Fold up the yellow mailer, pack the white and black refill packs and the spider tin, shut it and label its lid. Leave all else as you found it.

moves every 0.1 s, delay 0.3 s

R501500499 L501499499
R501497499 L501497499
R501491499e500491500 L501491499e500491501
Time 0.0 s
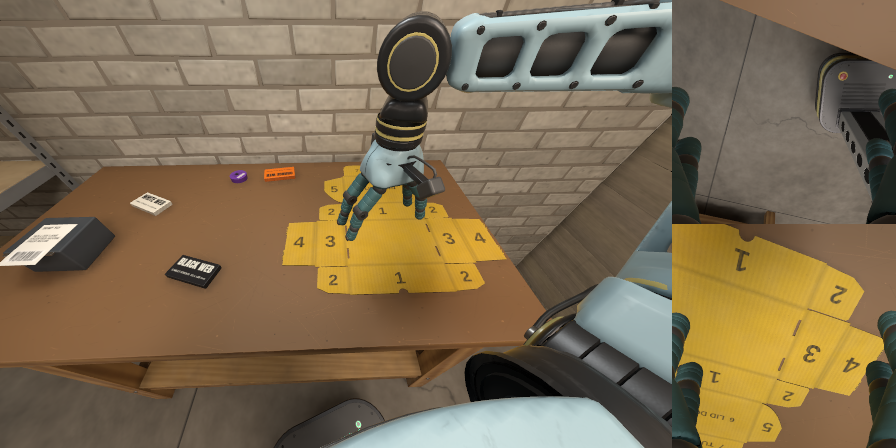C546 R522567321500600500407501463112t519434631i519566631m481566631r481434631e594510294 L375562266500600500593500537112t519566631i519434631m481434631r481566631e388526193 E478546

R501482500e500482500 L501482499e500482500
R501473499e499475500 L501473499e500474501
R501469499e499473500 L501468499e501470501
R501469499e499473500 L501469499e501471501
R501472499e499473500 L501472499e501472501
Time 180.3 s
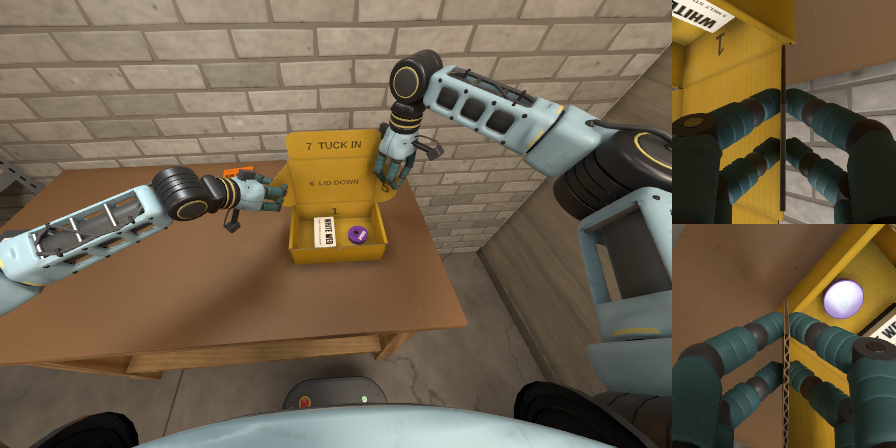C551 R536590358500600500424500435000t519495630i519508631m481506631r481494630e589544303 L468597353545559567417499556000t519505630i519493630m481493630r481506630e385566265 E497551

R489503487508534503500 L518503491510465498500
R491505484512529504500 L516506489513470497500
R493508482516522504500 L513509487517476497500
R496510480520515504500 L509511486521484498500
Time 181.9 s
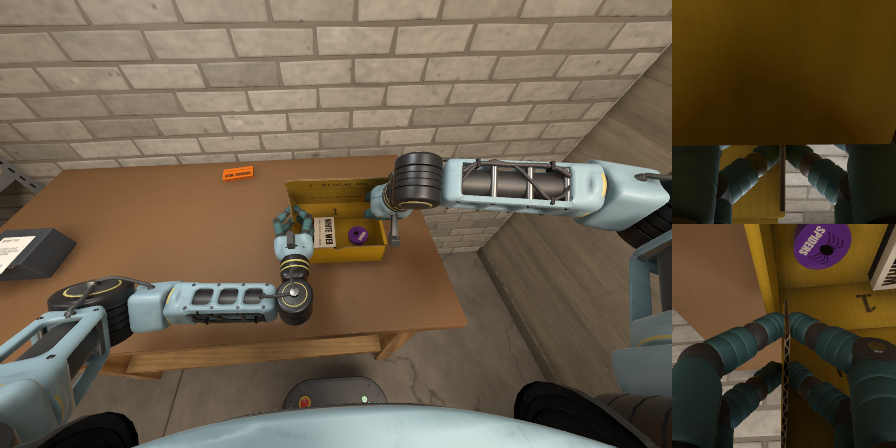C551 R530600343496584554400495501000t519495630i519508631m481506631r481494630e605549293 L477605342486504599401505486000t519505630i519493630m481493630r481506630e409591278 E497551

Rt500500499i500499500m500499500r500499500
Rt500498500i500502500m500502500r500498500
Rt500496500i500504500m500504500r500497500
R500500499t500490499i500510499m500511499r500491499
Rt500475499i500522500m500522500r500476500
Rt500468497i500523500m500525500r500472499
Rt500473497r500481500
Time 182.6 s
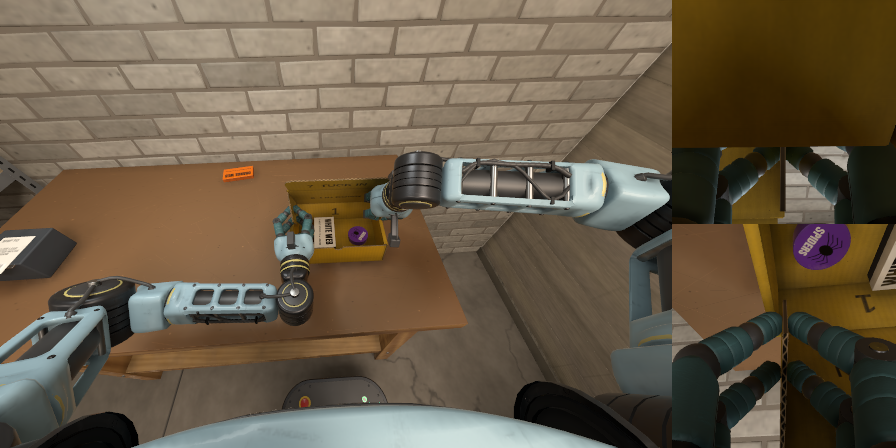C551 R530600343496584554400495501002t519492631i519510631m481508631r481490631e605549294 L477605342486504599401505486000t519505630i519493630m481493630r481506630e410591278 E497551

Rt500492500r500492500
Rt500503502
R501489493t500507502 Lt500477486i500534474m500533475r500468476
R503470482501501500500
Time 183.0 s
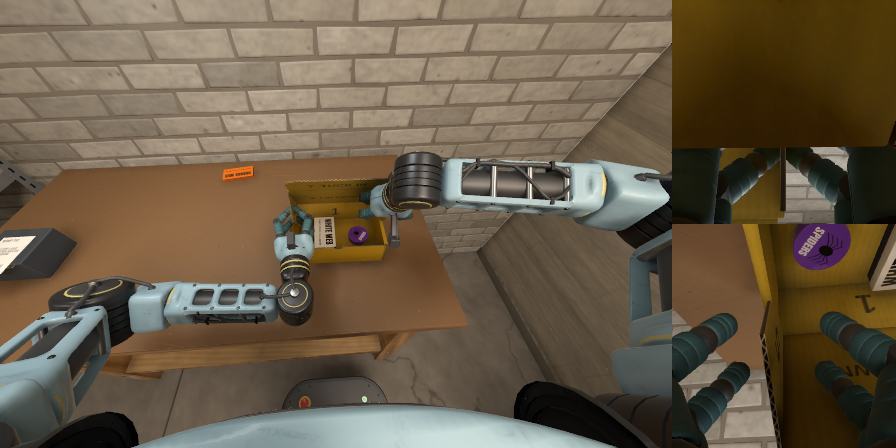C551 R530600343496584554400495501055t519460629i519532631m481532631r481466631e605549293 L477606342486504599401505486000t519505630i519493630m481493630r481506630e410591278 E497551

R503457475499495498500
R503456477495483495500
R502461483490471493500e511482487
R502465489488463491500
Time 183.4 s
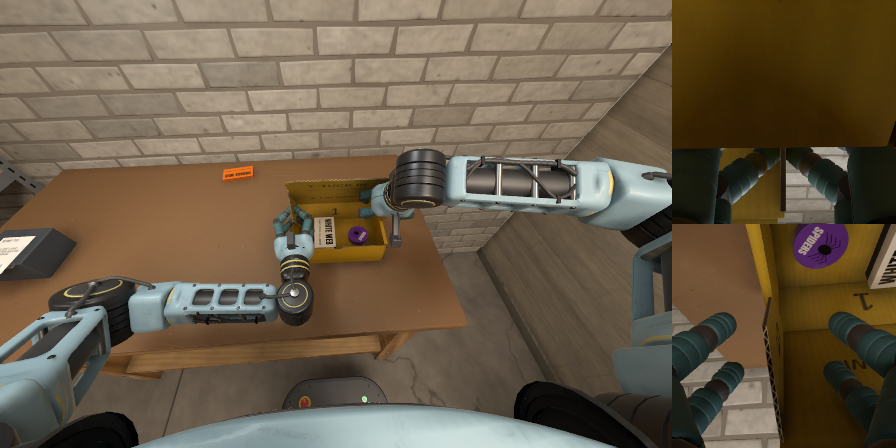C551 R530596341496584554400495501055t519464631i519535631m481536631r481464631e606547293 L477606342486504599401505486000t519505630i519493630m481493630r481506630e410591278 E497551

R501466492487459490500
R501467494487457490500
R499468495487457490500
R496470496487457490500
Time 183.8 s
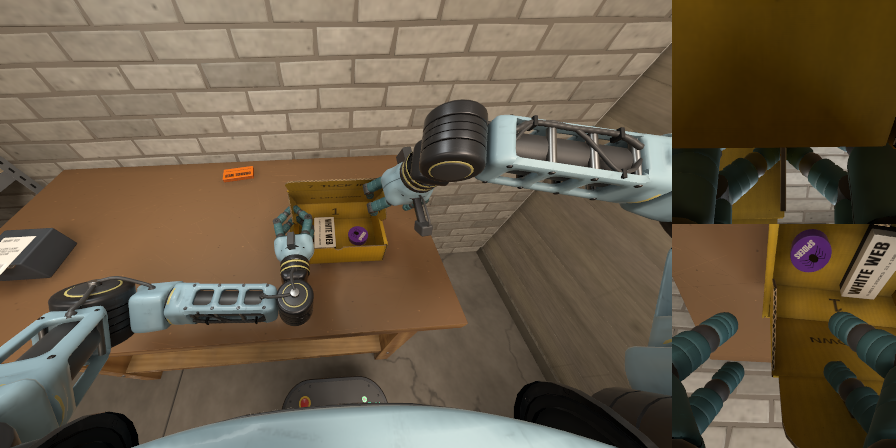C551 R531583334489589545403501474055t519464631i519535631m481536631r481464631e609542289 L477606342486504599401505486000t519505630i519493630m481493630r481506630e410591278 E497551

R485473502487458490500
R469477512487460490500e450484532
R454481521488461490500e432483537
R444484526489462490500e417484535
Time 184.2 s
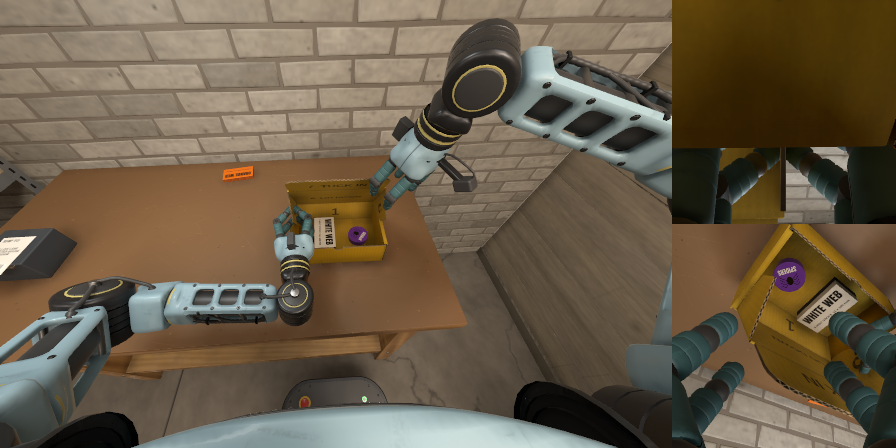C551 R531572332483596523429504430055t519464631i519535631m481536631r481464631e607538290 L477606342486504599401505486000t519505630i519493630m481493630r481506630e410591278 E497551

R440488528490463491500e408487527
R442492528490464492500
R453503525493471493500
R471518520497483496500
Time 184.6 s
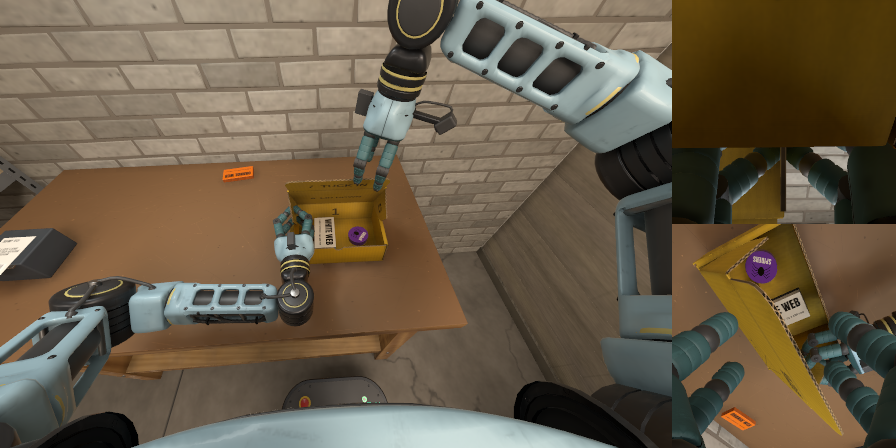C551 R518565338490599500470497405055t519464631i519535631m481536631r481464631e586533301 L477606342486504599401505486000t519505630i519493630m481493630r481506630e410591278 E497551

R487525512500493498500
R498522503
R502514495
R502509491
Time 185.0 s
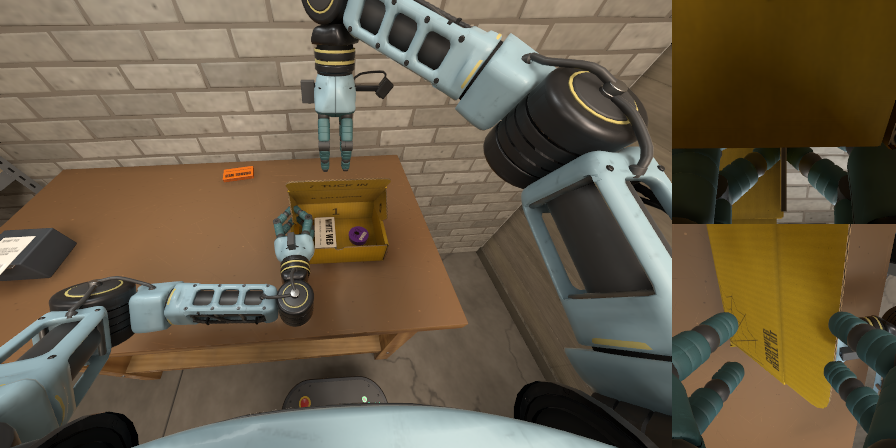C551 R502565346500599487504487401055t519464631i519535631m481536631r481464631e558531306 L477606342486504599401505486000t519506630i519493630m481493630r481506630e410591278 E497551

R501508490
R501509490
R502511490
R502514490
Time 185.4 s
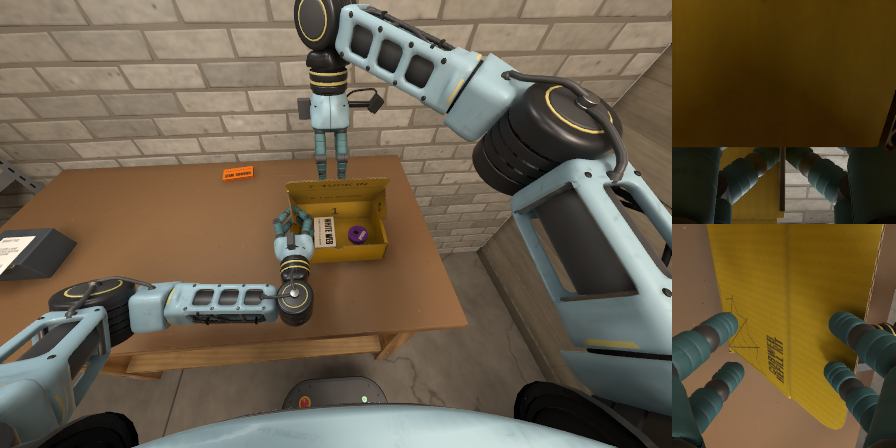C551 R500571346501599488506488401055t519464631i519535631m481536631r481464631e558534306 L477606342486504599401504486000t519505630i519493630m481493630r481506630e410591278 E497551

R501517490
R501520491e509507501
R501523493i500502501
R501527495
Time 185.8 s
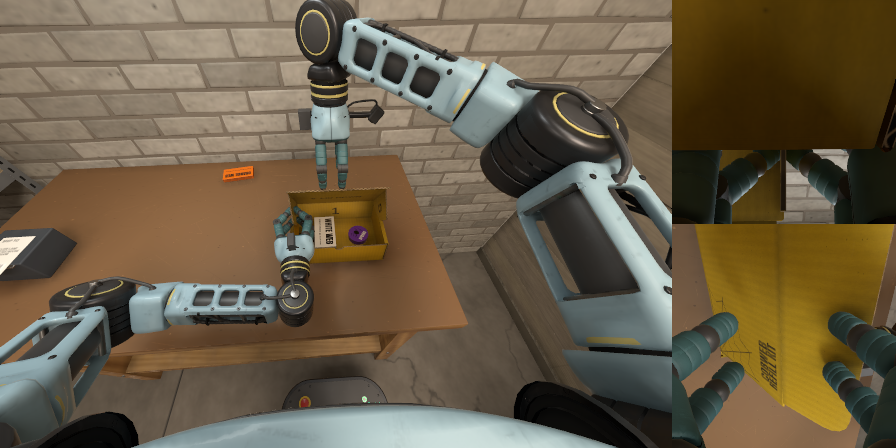C551 R501574344501599488506488401054t519464631i519535631m481535631r481464631e561536307 L477606342486504599401504486000t519506630i519493630m481493630r481506630e410591278 E497551

R500527497
R500524501
R500519504 Li500534473r500469477
R500516506
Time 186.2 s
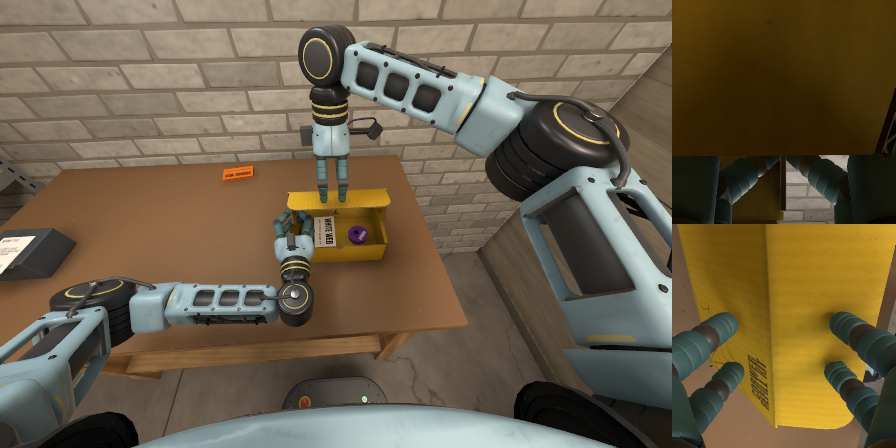C551 R501581341501599487506487401056t519464631i519536631m481536631r481464631e564539308 L477606342486503599401504486000t519506630i519493630m481493630r481506630e410591278 E497551

R500513505i500499500m500499501
R501511505
R501508503
hold
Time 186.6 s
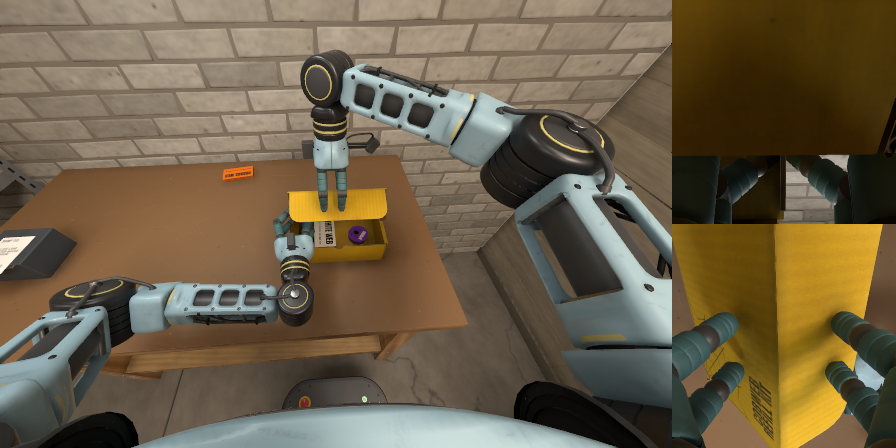C551 R501588342501599487506487401056t519464631i519537631m481537631r481464631e564542308 L477606342486503599401505486000t519506630i519493630m481493630r481506630e410591278 E497551

Rm500498500
Ri500498500
Rm500497500
hold
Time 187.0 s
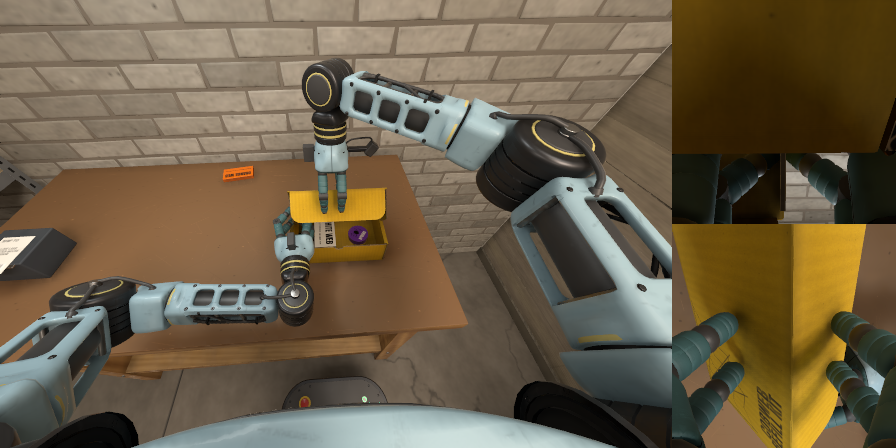C551 R501590344501599487506487401056t519464631i519537631m481537632r481464631e563543308 L477606342486503599401505486000t519506630i519493630m481493630r481506630e410591278 E497551

Rm500497500 Lt500482490i500527481m500526483r500475484
Ri500498500 Lt500494497i500510495m500510495r500491496
Lt500501500i500499500m500499500r500501500
Rm500497500 Lt500503500i500497500m500497500r500503500
Ri500498500 Lt500504500i500495500m500495500r500505500
Lt500512500i500488500m500489500r500512500
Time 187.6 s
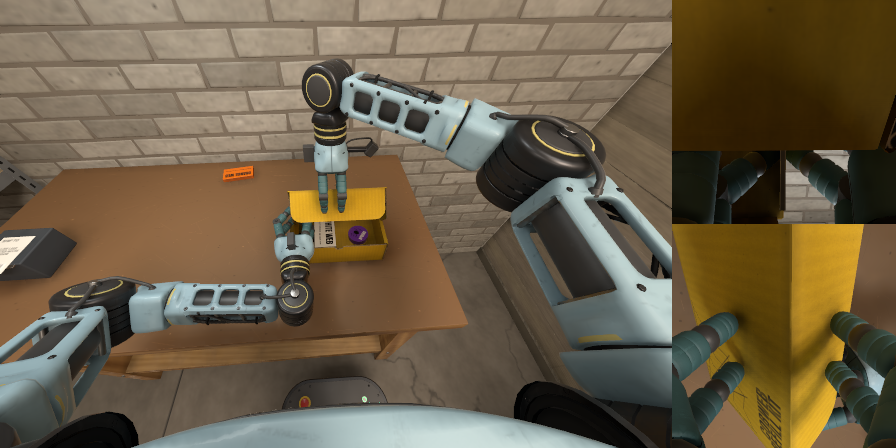C551 R501590344501599487506487401055t519464631i519536631m481536631r481464631e564543308 L477606342486504599401505486000t519507631i519492630m481492630r481506630e410591278 E497551

Lt500512499i500491500m500491500r500512500
Lt500510499r500507500
Lt500503500i500498500m500498500
Lt500499500
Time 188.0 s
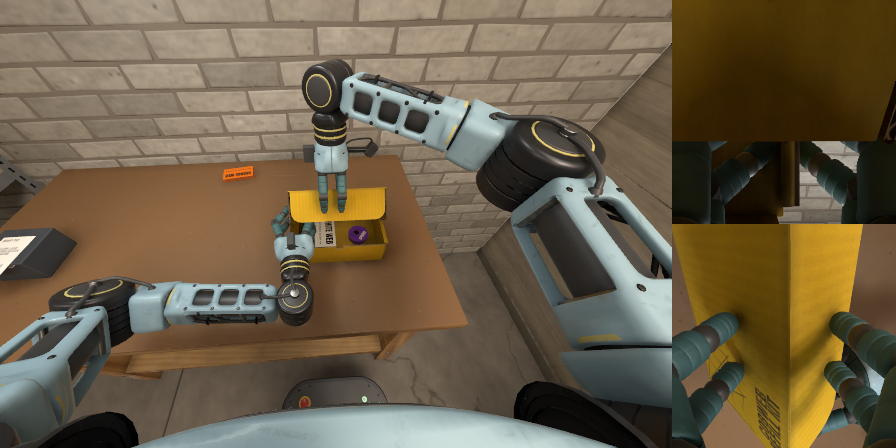C551 R501591344501599487506487401055t519464631i519536631m481536631r481464631e564543309 L477606342486504599401505486015t519516631i519485631m481485631r481515631e410591278 E497551

Lt500497500
Lt500498500
L501500497
L502499488
L504499476
L505498465
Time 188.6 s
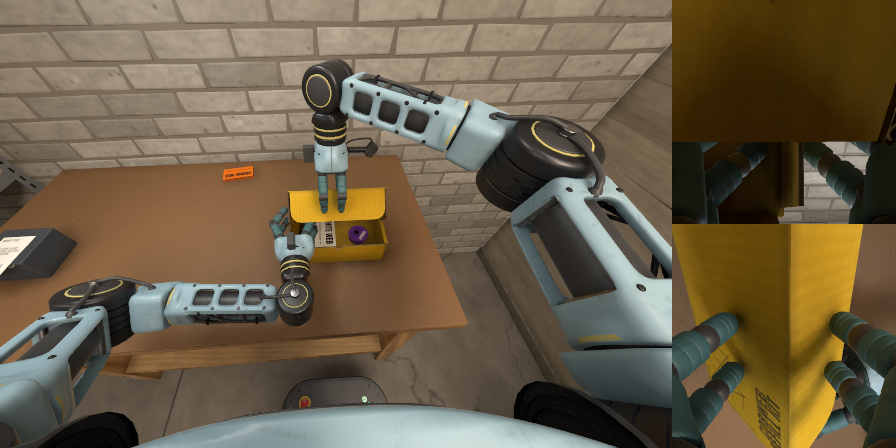C551 R501591344501599487506487401055t519464631i519536631m481536631r481464631e564544309 L477606342486504599401505486022t519520631i519481631m481481631r481519631e410591278 E497551

Rm500497499 L504498461500499500500
L494498464500494500500e503515487
L484499472500488500500e502519482
L483499483501489500500e502515484
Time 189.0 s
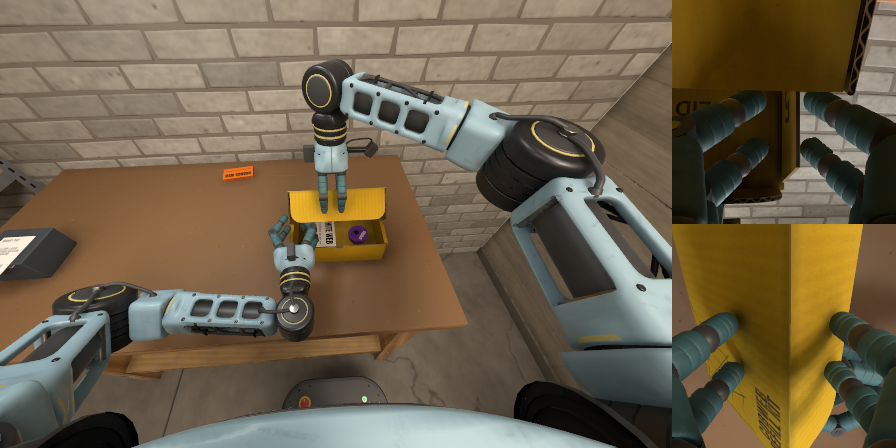C551 R501591344501599487506487401055t519464631i519536631m481536631r481464631e564544309 L478605334486504599401505486022t519519631i519481631m481481631r481519631e410593277 E497551

Le501509490
Rm500497500 L497499497
hold
Rm500497501
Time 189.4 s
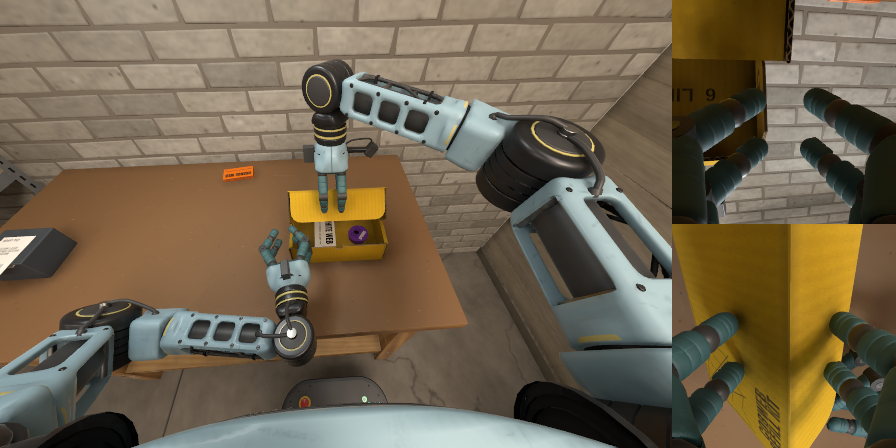C551 R501591344501599487506487401055t519464631i519536631m481535630r481464631e563544309 L474605325476504597403505476022t519519631i519481631m481481631r481519631e411598272 E497551

hold
R501501500503500500500t500512500i500499500m500499500r500512500 L490500495500494500500t500504500i500496500m500496500r500504500e501506493
R501502499507499501500i500500501m500499500 L472500488500483500500e502516479
R501503498510499501500t500512500i500500501m500500499r500512500 L460499486499478504500e500519471
R501503498510499501500t500503499i500489499m500489499r500506499 L459499490497480510500e495513473
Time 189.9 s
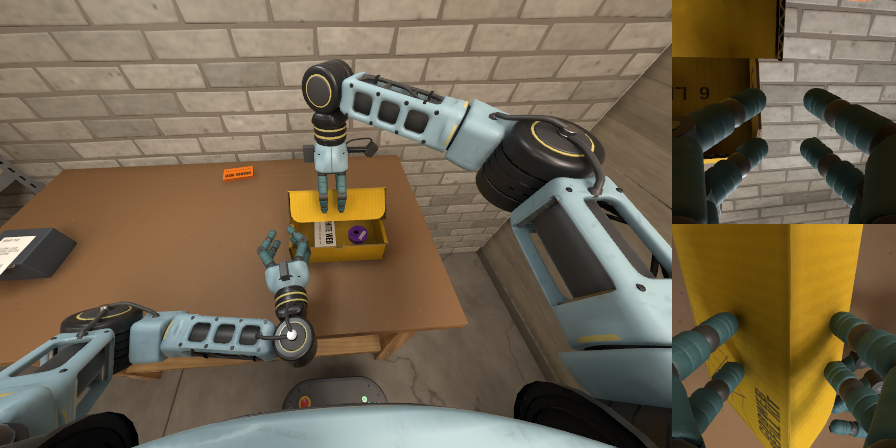C551 R501591344501599487506487401055t519464631i519536631m481536631r481464631e563544309 L473605325475503597403505475022t519519631i519481631m481481631r481519631e411599271 E497551

R501503498509500500500t500502499i500486498m500486499r500505498 L467499500494489518500e489505477
R501503500507500500500m500487499 L476498512491500526500e483499478
R501502501506500500500m500491499r500503499 L483498521489507531500e478493483
Rt500502499i500494499m500494499r500504499 L486497525488511533500
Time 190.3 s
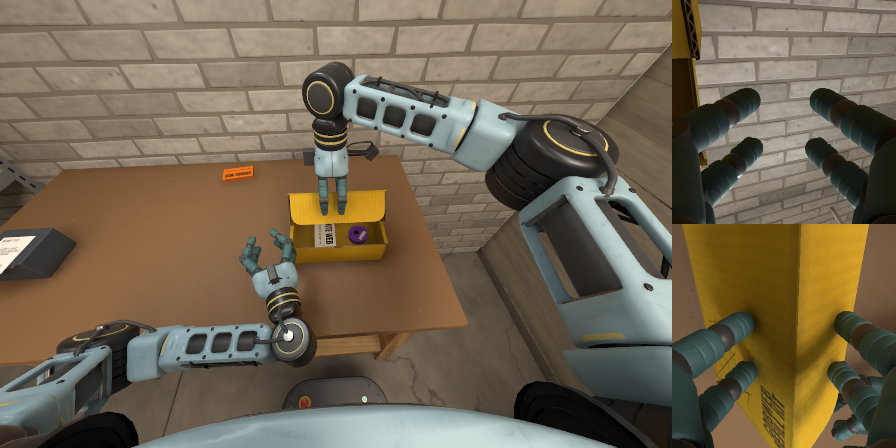C551 R501591344500600496507496400047t519474631i519538632m481537631r481474632e567543308 L462605321457504590410501457029t519523631i519478631m481478631r481523631e410604263 E497551

R501501500 L487497527487513533500
Rm500496499 L486497527486513534500
L485497526486513534500
L484496524487513533500
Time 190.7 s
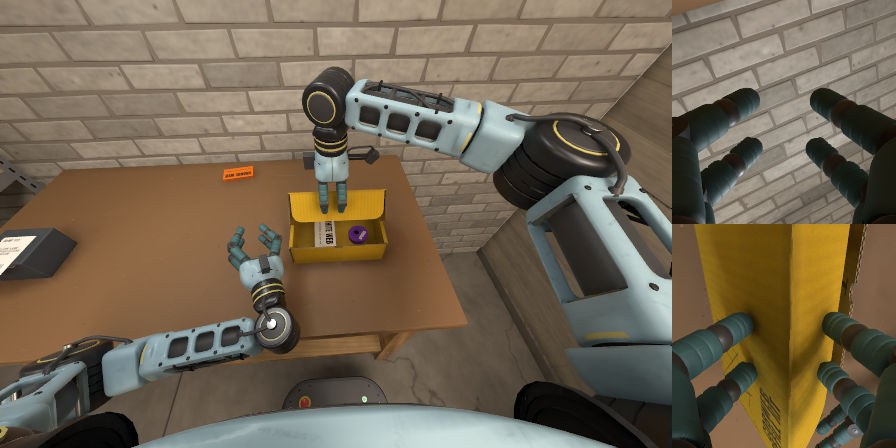C551 R501592344500600504506504400041t519474631i519530631m481530631r481474630e569543308 L454604327459500591414466461030t519523631i519477631m481477631r481523631e403602257 E497551

L483496522487513533500
Rm500496500 L482496520486513533500
L482496518486512533500
L482496516486512533500
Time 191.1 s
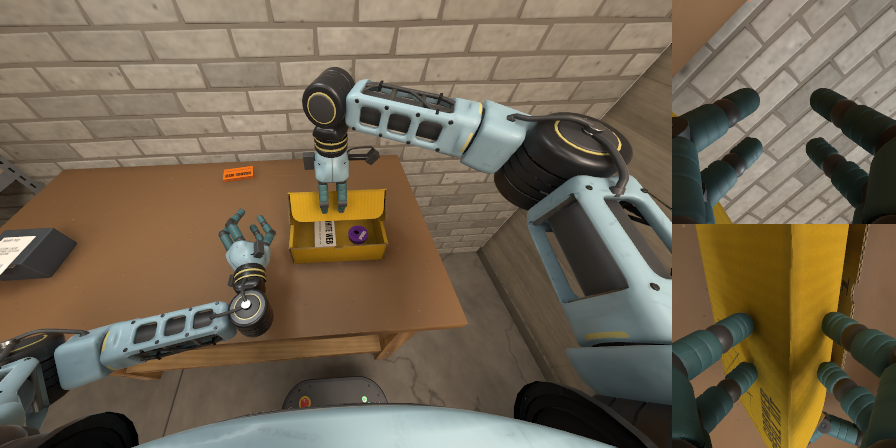C551 R501592344500600504506504400040t519474630i519530631m481530630r481474630e569543308 L450604336473502596431429483030t519523631i519477631m481477631r481523631e393592257 E497551

L483496513487513533500
L483495511487513533500
L487496507489511527500
L493497504493506517500
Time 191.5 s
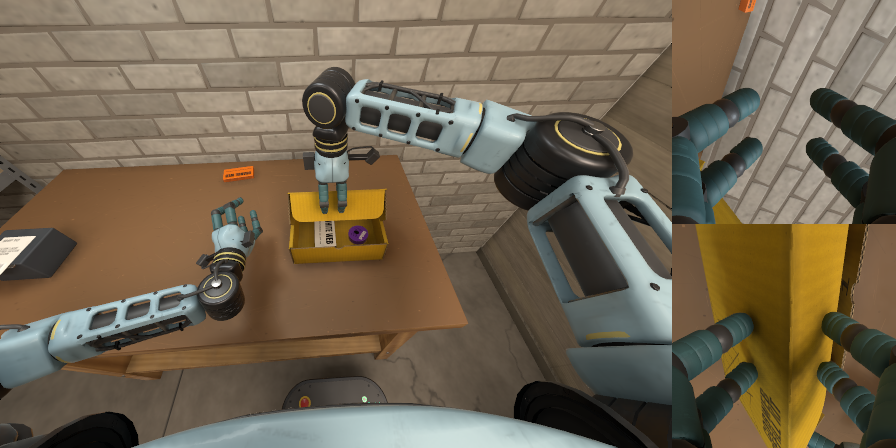C551 R501592344500600504506504400040t519474630i519530631m481530631r481474630e569542308 L444603343486510598463407504030t519523631i519477631m481477631r481523631e385580255 E497551

hold
L500499500
hold
hold
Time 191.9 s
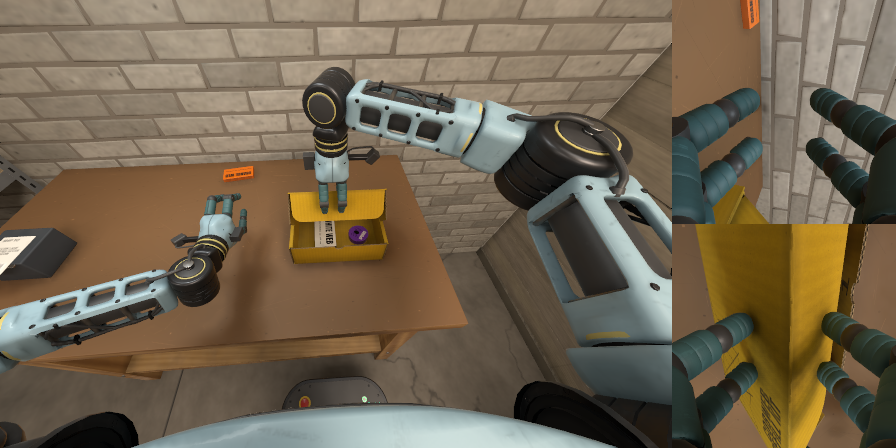C551 R501592344500600504506504400040t519474630i519530631m481530631r481474630e569543308 L439602347493520598497402520030t519523631i519477631m481477631r481523631e381572252 E497551

R501504496504500500500
R502507493508500501500
R502509490511500501500
R502511489512500501500e515498497
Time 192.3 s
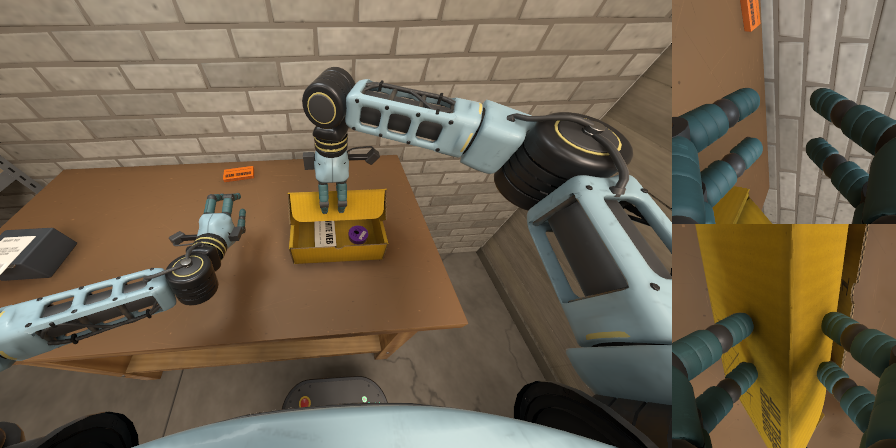C551 R501592344500600504506504400040t519474630i519530631m481530631r481474630e569543308 L438602347493521598499402521030t519523631i519477631m481477631r481523631e381571251 E497551

R502515487515500501500
R502519485519500501500
R502522484521500501500
R503524484521500501500r500502500
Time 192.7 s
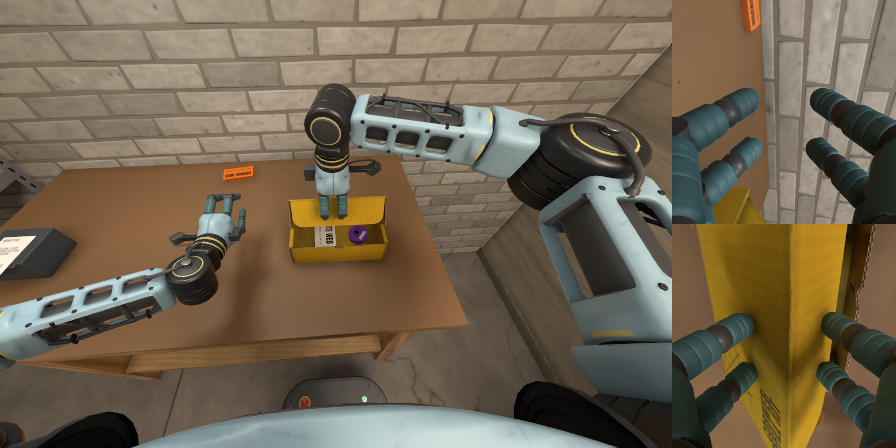C551 R501595341499598518506518402040t519474630i519530630m481530631r481474630e573542308 L438602347493521598499402521030t519523631i519477631m481477631r481523631e381571251 E497551

R503524486520500501500
R502523488519499501500
R502521491517499501500
R502517493513500501500
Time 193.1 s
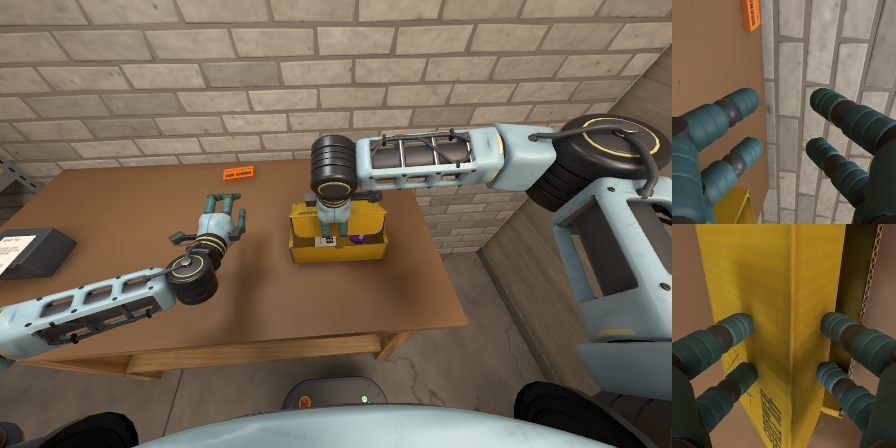C551 R501601337498591541506541409039t519474630i519530630m481530631r481474630e578542307 L438602347493521598499402521030t519523631i519477631m481477631r481523631e381571252 E497551

R501511496508500501500
Rr500504499
hold
hold
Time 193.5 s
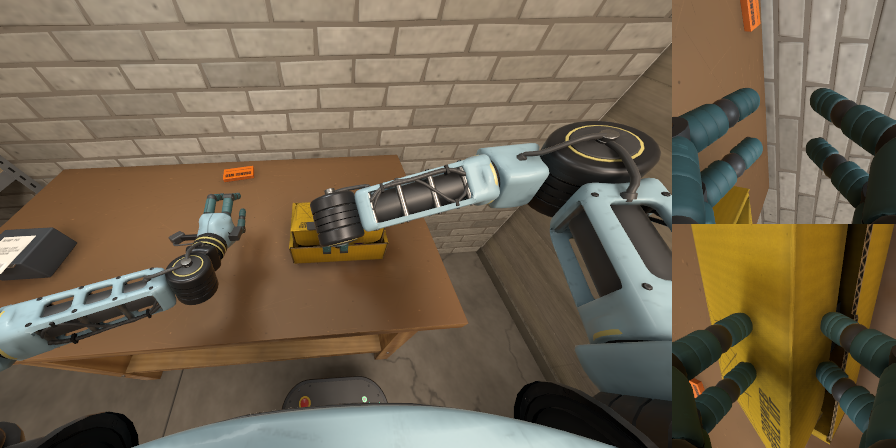C551 R501608334496582558505558419040t519473630i519530630m481530631r481473630e578544307 L438602347493521598499402521030t519523631i519477631m481477631r481523631e381571252 E497551

hold
R501500500496500500500t500501500i500498500m500498500r500502500
R501501499490500499500t500501500i500499500m500501500r500500501
R501501498482500498500t500498500i500502500m500502500r500498500
R501501498475500498500
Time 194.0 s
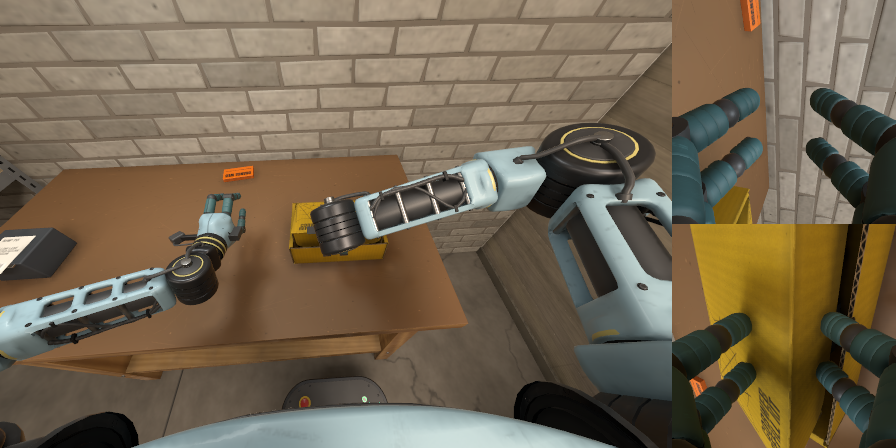C551 R501608334496580559505559420040t519473630i519530630m481530631r481473630e577545307 L438602347493521598499402521030t519523631i519477631m481477631r481523631e381571252 E497551

R501501498471500498500
R501502498470501499500
R501503498472501499500i500498500m500498500r500501500
R501505498474500499500e489508503
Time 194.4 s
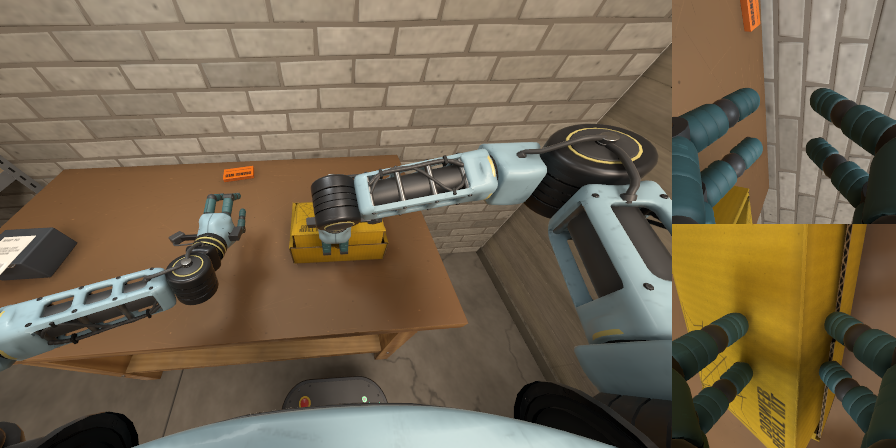C551 R502609333498591541507541409045t519471630i519532631m481532631r481470630e578545307 L438602347493521598499402521030t519523631i519477631m481477631r481523631e381571252 E497551

R501506498478500499500t500501500
R500506498482500499500
R500507498489500500500
R501507498r500503500
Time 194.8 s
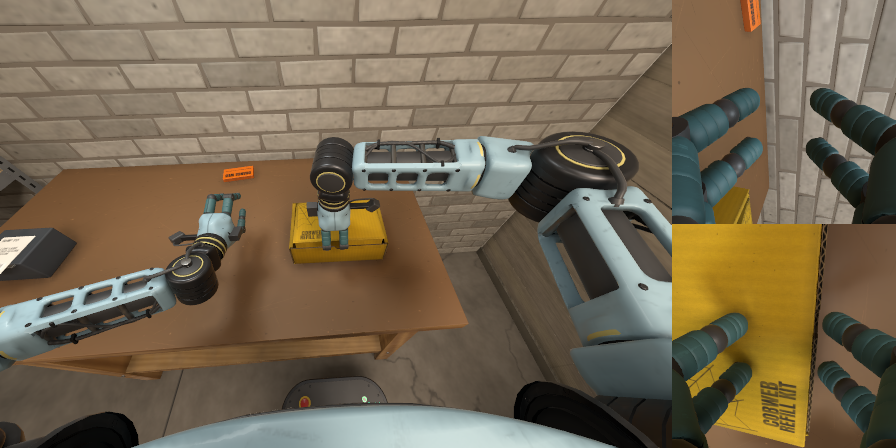C551 R502610332500600510507510401044t519470630i519531631m481531631r481469630e576548307 L438602347493521598498402521030t519523631i519477631m481477631r481523631e381571251 E497551

R501506498498500500500
R501505498r500503500
R501503499r500503500
hold
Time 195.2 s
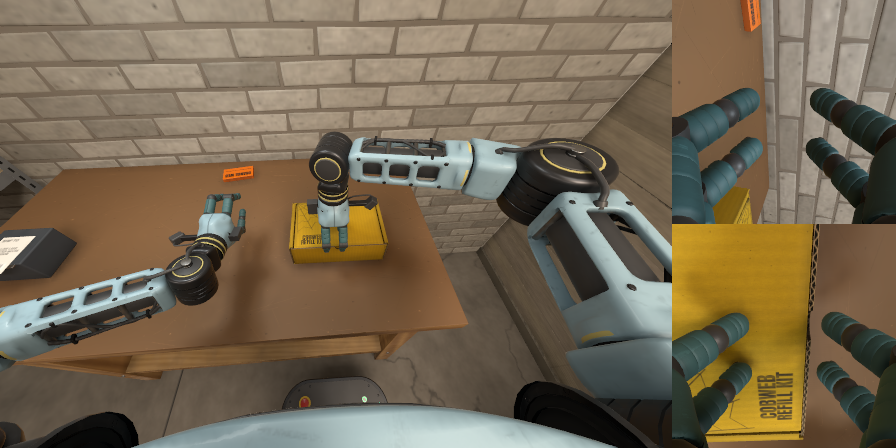C551 R502612331500600497507497400043t519471630i519531631m481531631r481470630e574550308 L438602347493521598498402521030t519523631i519477631m481477631r481523631e381571251 E497551

hold
E508499
Rr500503500 E531496
E564492
E595488
E614486
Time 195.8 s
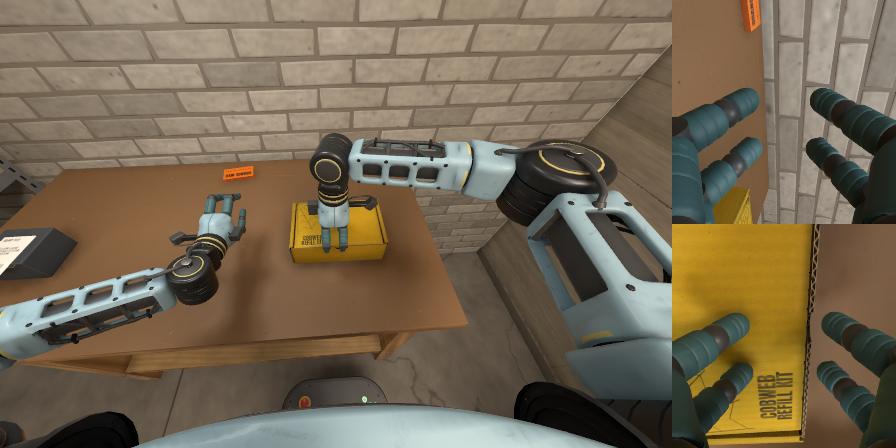C551 R502613331500600497506497400043t519472630i519531631m481531631r481471630e574551308 L439602347494521598499402521030t519523631i519477631m481477631r481523631e381571252 E497551

Rt500499500 E615486
E598488
E565492
hold
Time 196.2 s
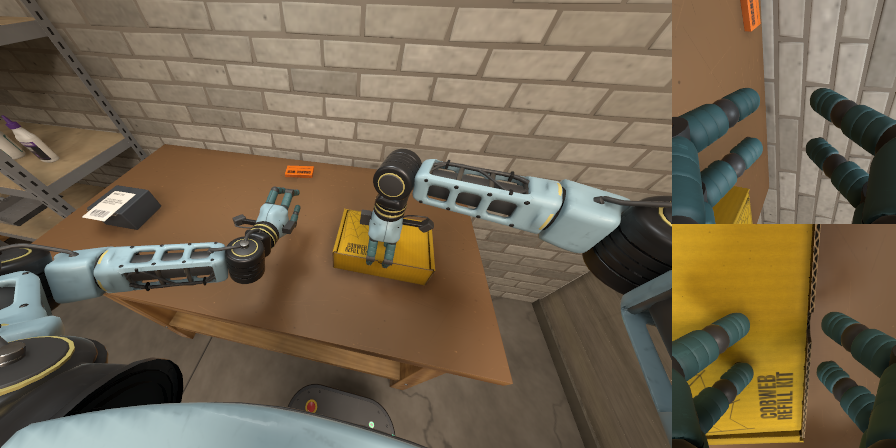C549 R535614326499600497473497404043t519472630i519531631m481531631r481471630e595551280 L481603361526521594506402520030t519523631i519477631m481477631r481523631e394572291 E516549

hold
hold
Rr500503501
hold
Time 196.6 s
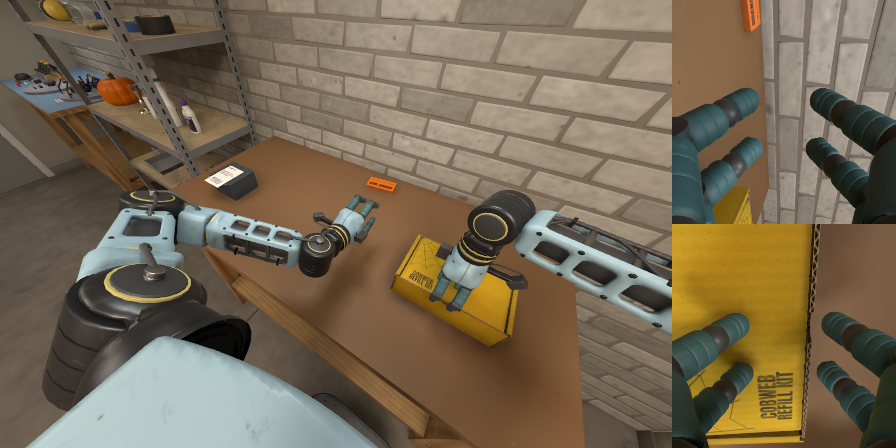C546 R564614309498600498442497419043t519471630i519531631m481531631r481471630e606552246 L525603361556521580512402517030t519523631i519477631m481477631r481523631e420573323 E536546

hold
R505484497t500502501i500497500m500497500r500505501 L480501514
R513468496t500511501i500489500m500488500r500512500 L459502528
R532465495500500500500i500489500r500512500 L442502539
R549475493501500499500t500511500i500489500m500488500r500505500e515490479 L437502538
